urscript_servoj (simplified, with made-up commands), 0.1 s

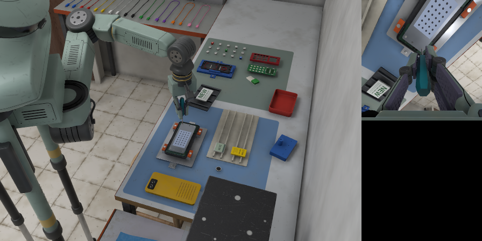R joints -87 108 78 126 69 88 41, 574 125 101, 1 0 -100, -99 -14 -1, 12. Torso joints 606. Base. Camera 402 -781 926, 13 72 -69, 98 -19 -1
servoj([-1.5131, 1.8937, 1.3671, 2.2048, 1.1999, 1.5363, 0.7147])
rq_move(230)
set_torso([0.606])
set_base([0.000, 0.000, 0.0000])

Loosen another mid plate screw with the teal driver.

servoj([-1.5192, 1.9089, 1.3765, 2.2014, 1.1872, 1.5189, 0.2564])
rq_move(254)
